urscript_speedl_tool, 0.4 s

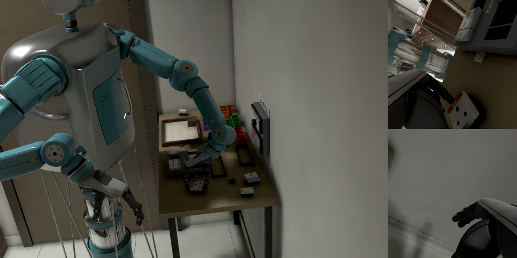R -241 605 796, 0 100 0, 98 0 -21, 96, tips 15 -12 123, 21 106 124, 4 106 125. L -59 812 1216, -6 95 -30, 98 0 -21, 34, tips 15 -13 124, 15 -81 125, 7 -44 75. Base. Camera 841, -4 43 90, 100 8 0

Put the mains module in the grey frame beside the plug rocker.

speedl(in_tool([0.000, 0.000, 0.000, 0.00, 0.00, 0.00]), a=5) # right
rq_move(0) # right
set_thumb([0.000, 0.000, 0.000]) # right
set_index([0.000, 0.000, 0.000]) # right
set_middle([0.000, 0.000, 0.000]) # right
speedl(in_tool([0.000, 0.000, 0.000, 0.00, 0.00, 0.00]), a=5) # left
rq_move(224) # left
set_thumb([0.001, -0.020, -0.001]) # left
set_index([0.001, 0.024, -0.002]) # left
set_middle([0.000, 0.000, -0.004]) # left
set_base([0.000, 0.000, 0.000])
